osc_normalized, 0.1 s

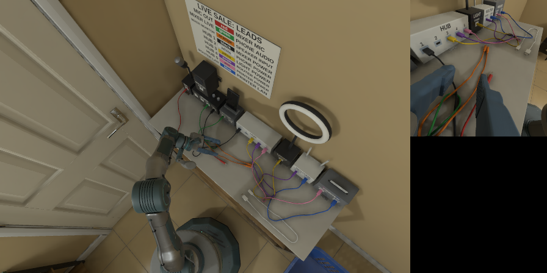R 553 87 904, 22 -80 -56, -97 -14 -18, 45. Base. Camera 273 -177 2046, 27 28 -92, 45 -88 -14

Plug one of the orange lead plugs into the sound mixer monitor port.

[0.007, -0.010, 0.010, -0.059, 0.078, 0.040, -0.01, 0.000, 0.000, 0.000]
